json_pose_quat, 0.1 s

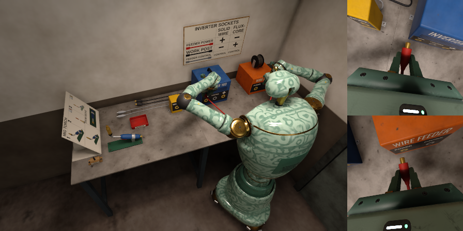R 498 -273 1006, 36 -1 -93, -2 -100 0, 23. L 507 229 1025, 36 2 -93, 4 -100 -1, 23. Base. Camera -477 749 2020, 65 -18 -74, -30 -95 -3
{"right": {"position": [0.498, -0.273, 1.006], "rotation": [0.001, 0.983, -0.010, 0.181], "gripper": 0.023}, "left": {"position": [0.507, 0.229, 1.025], "rotation": [0.006, -0.983, -0.018, -0.182], "gripper": 0.023}, "base": [0.000, 0.000, 0.000]}

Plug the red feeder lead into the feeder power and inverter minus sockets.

{"right": {"position": [0.501, -0.274, 0.959], "rotation": [-0.003, 0.984, -0.011, 0.179], "gripper": 0.000}, "left": {"position": [0.510, 0.228, 0.983], "rotation": [0.003, -0.983, -0.001, -0.182], "gripper": 0.000}}
